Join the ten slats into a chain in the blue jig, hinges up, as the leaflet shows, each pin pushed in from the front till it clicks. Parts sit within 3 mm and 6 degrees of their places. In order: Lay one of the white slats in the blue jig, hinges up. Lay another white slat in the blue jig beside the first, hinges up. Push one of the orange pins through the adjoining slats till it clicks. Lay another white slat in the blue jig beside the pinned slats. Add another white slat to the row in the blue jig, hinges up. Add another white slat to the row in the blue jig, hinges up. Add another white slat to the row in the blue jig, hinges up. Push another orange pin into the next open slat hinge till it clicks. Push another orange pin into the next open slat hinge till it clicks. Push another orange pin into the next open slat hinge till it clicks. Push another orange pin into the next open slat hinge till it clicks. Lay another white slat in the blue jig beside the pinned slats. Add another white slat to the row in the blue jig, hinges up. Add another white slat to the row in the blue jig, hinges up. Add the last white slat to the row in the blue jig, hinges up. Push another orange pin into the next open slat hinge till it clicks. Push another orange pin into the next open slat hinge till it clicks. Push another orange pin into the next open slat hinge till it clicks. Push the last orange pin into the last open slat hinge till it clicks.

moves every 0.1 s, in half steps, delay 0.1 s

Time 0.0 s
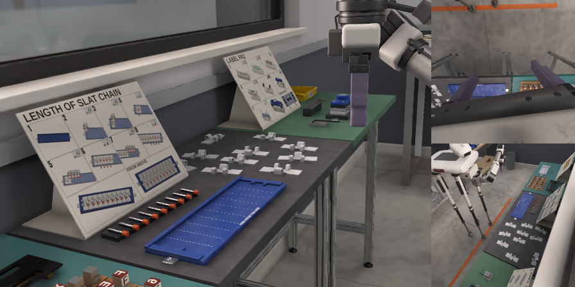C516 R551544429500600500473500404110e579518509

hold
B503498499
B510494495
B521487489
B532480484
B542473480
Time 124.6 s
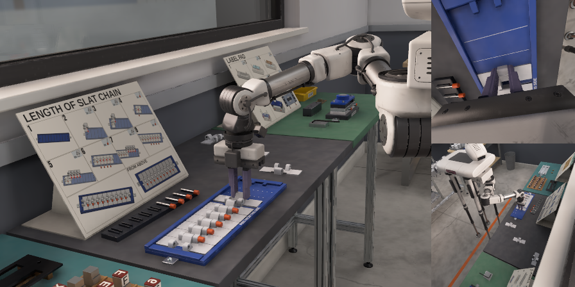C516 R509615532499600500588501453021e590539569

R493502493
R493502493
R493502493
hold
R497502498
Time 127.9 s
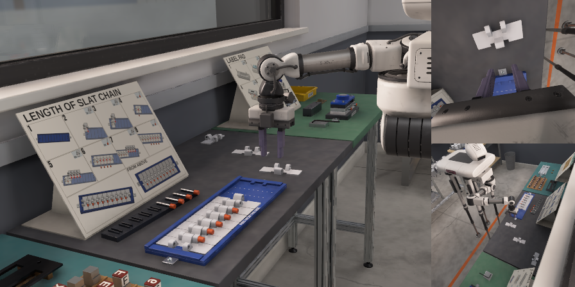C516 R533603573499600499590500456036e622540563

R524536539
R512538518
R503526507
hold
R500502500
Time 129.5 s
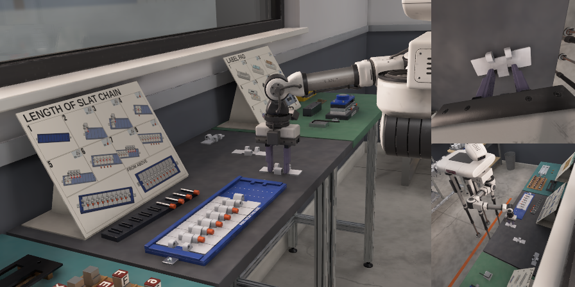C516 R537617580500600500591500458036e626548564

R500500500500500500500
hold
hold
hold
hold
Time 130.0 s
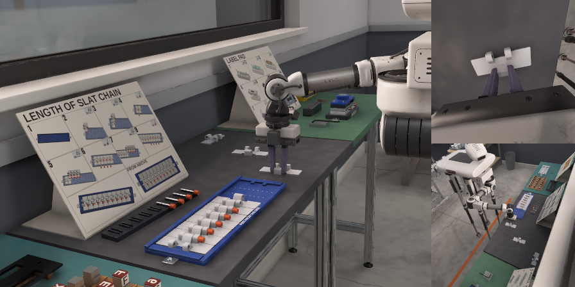C516 R537617580500600500591500458021e626548564

hold
R500474497500496500500
R498448496500490500500
R492432487500470500500
R486436478500450500500
R482456470500432500500
R480478466500424500500
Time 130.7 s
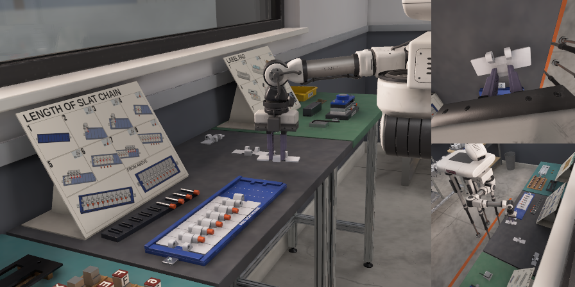C516 R536607578500600500596500470021e625543563

R478496465500420500500
R478498465500418500500
R478500465500418500500
R478498465500420500500e482520512
R480498466500420500500
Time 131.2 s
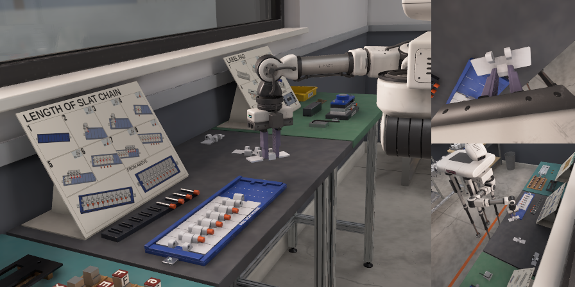C516 R530603569500600500590500543021e621545565

R479498463500418500500
R479500463500418500500
R479500463500418500500
R478498465500420500500
R478498465500420500500
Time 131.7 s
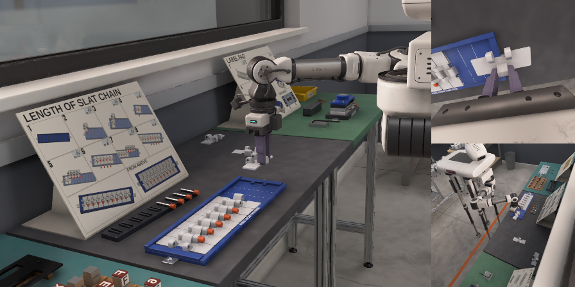C516 R525602560500600500541500591021e616549568

R478498465500418500500
R479500463500418500500
R481498465498418499500
R478498465498420499500e466520510
R478498465500420500500
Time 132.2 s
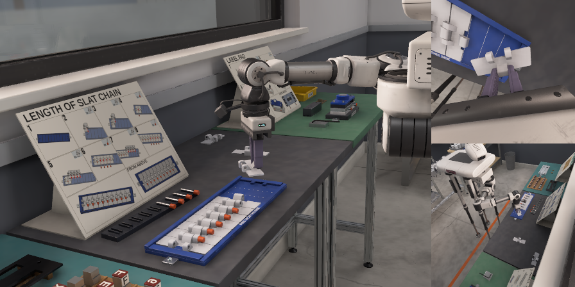C516 R520602552500600500479500598021e608551570

R478502465500420500500
R481512467500422500500
R482522470500430500500
R486534478500450500500
R492538487500472500500
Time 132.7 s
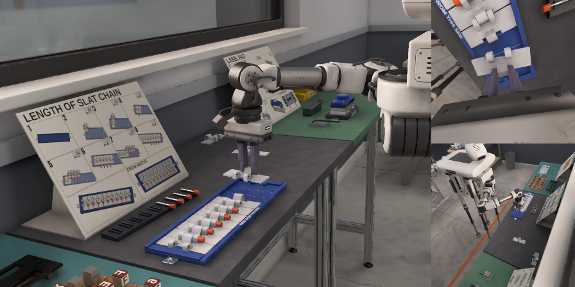C516 R515604543500600500418500558021e600556572

R498528496
R501510498500496500500
hold
R500498500
hold
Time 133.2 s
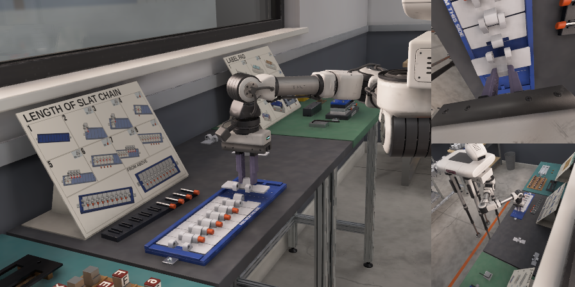C516 R514609541500600500411500546021e598559573

R500504500496500502500
R500512500492500504500
R500518500491500506500
R498522499
R499518502
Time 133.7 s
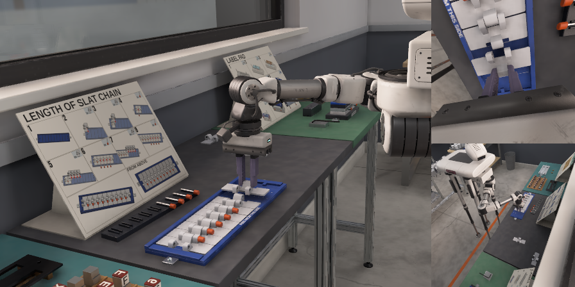C516 R514612541498600495411500546021e600562572

R497510500
R497506500
R496506499
R497506498
R497504498
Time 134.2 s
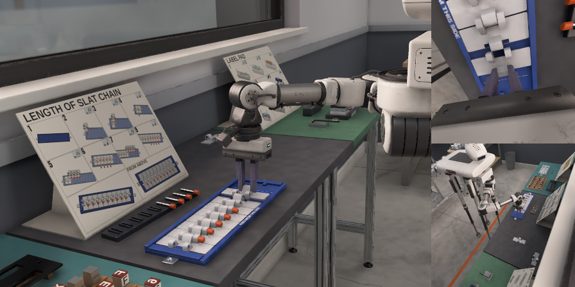C516 R514614541498600495411500546021e601564572

R498502496
R501502496
R499500494
R496500492
R492500490
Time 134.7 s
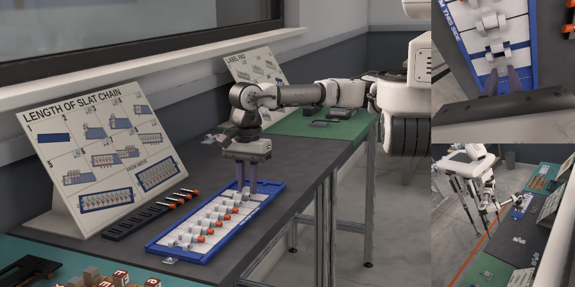C516 R513615540498600495411500546021e600564573

R492502490
R493500493
R496500495
R497500498
hold
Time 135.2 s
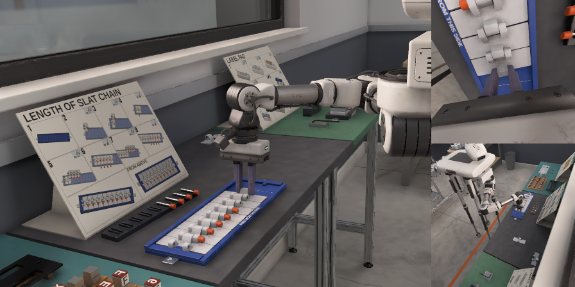C516 R512615538498600495411500546021e598564573

hold
hold
R497500500500500500512
hold
hold
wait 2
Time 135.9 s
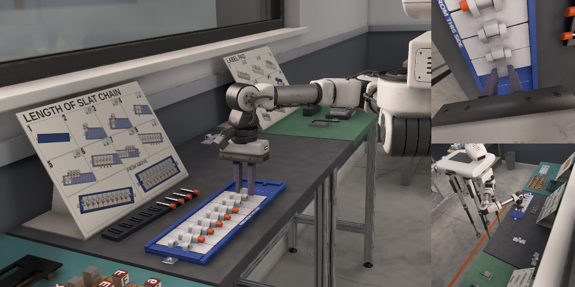C516 R512615538498600495411500546026e597563573

R500502500
hold
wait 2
R500480500
R500458500
R500440500
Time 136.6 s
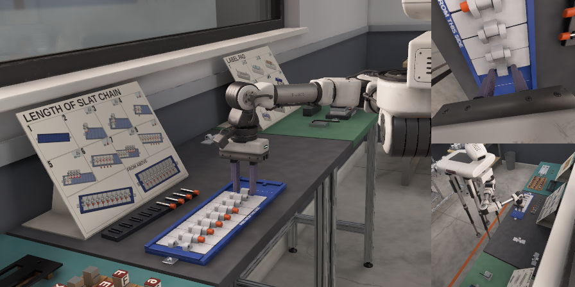C516 R512613538498600495411500546033e597563573

R498438499500498500525
R495450497503498500500
R490468493504498498500
R484482489505498496500
R480490486507496497500
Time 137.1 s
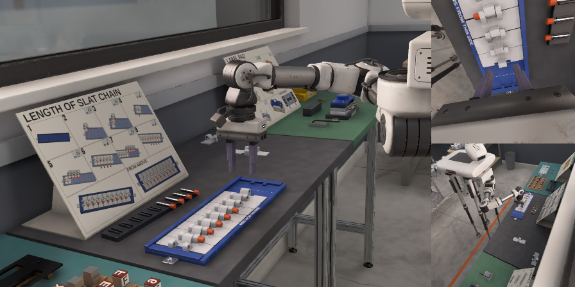C516 R511601537498600497411500545042e595556573

R485496490
hold
hold
hold
B500499500
B501496500
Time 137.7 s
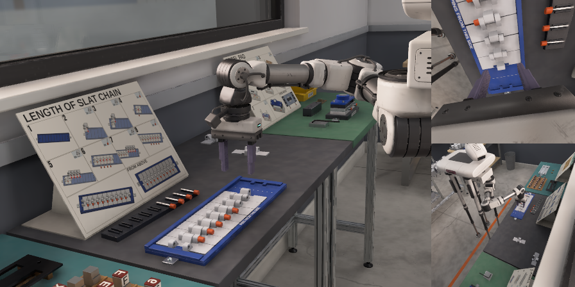C516 R508600535499600500410500544058e590553572

B503492500
B505487500
B506482500
B507478500
B509474500
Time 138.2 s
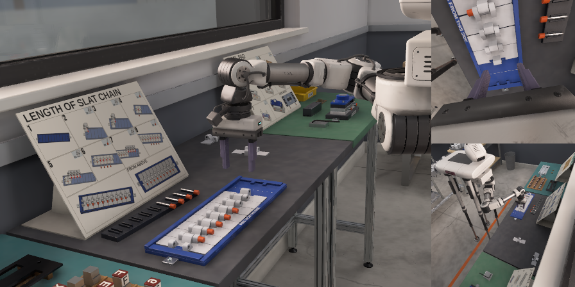C516 R509600541499600500410500544058e591553577

B510470500
B511467500
B512464500
B514461500
B515458500
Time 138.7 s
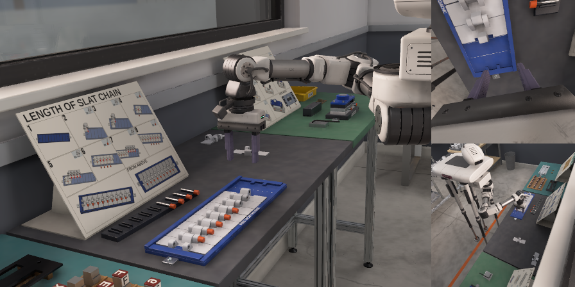C516 R512600556499600500410500544058e594553593

B515456500
B515454500
B516453500
B516452500
B516452500
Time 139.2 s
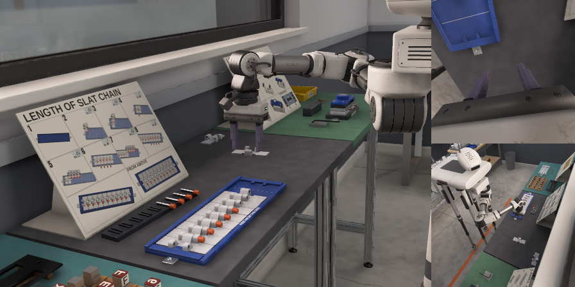C516 R517600581499600500410500544058e598553616

B516452500
B516453500
B516454500
B515456500
B515457500
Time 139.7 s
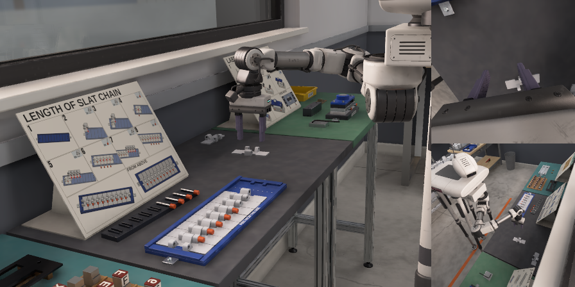C516 R521600606499600500410500544058e603553641

B514460500
B513462500
B511465500
B510469500
B509473500
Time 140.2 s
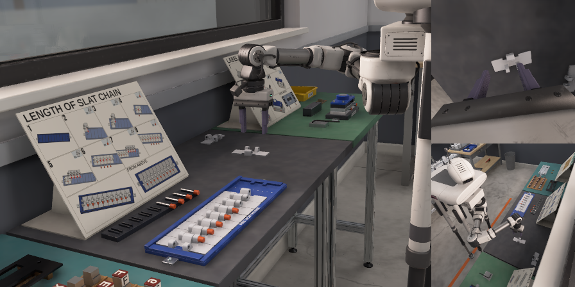C516 R525600626499600500410500544058e607553661

B508477500
B507480500
B505485500
B504490500
B502495500
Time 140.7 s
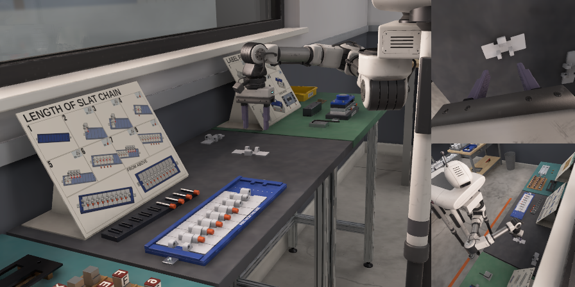C516 R527600636499600500410500544058e609553673

hold
hold
hold
R489508488500498500500
R482516477500494500500
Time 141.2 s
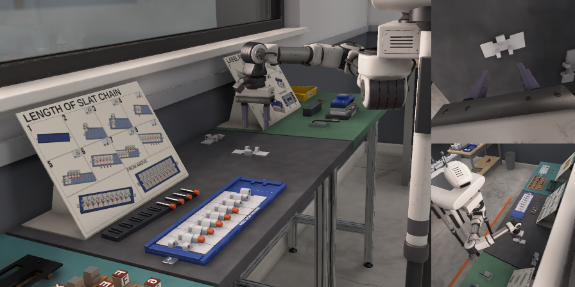C516 R527600637499600500410500544058e609553674

R482526477
R490534486
R496540495
R498540499500498500500
R498526499
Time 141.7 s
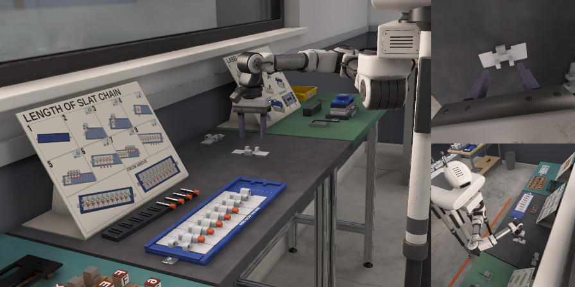C516 R524608633500600500409500541058e604556674

hold
hold
hold
R498516503
R497530505501498498500
R496536502
